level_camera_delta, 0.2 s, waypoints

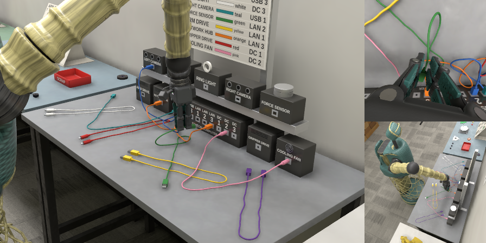R 12 667 1535, 8 100 2, -33 0 94, 15. Camera 751, 1 39 92, 100 -1 0

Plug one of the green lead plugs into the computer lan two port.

R502504531500474500485
